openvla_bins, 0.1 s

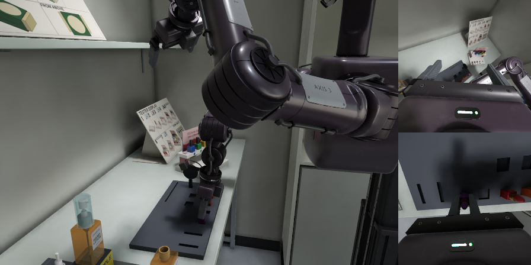R 11 258 903, -16 93 32, 22 -28 93, 19. L -72 -208 743, -27 38 88, 78 -46 43, 110. Base. Camera 559, 0 -96 -29

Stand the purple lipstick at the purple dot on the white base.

128 117 130 128 129 129 30 128 128 128 128 128 128 255 128 128 128
